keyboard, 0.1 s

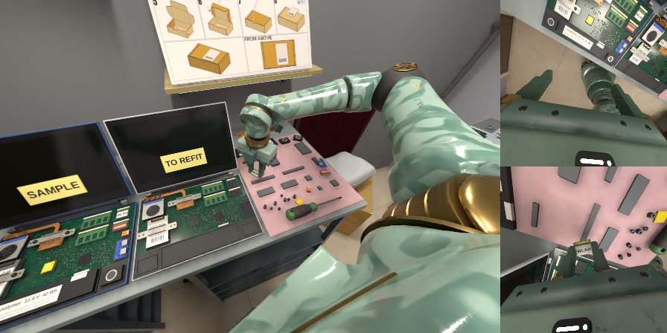R 20 412 375, 0 100 0, 82 0 -57, 29. L -415 206 9, 0 100 0, 81 0 59, 110. Base. Head -36 46. Camera 477, 0 72 69, 100 0 0

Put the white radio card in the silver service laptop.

R> a12 s2 q9 x11
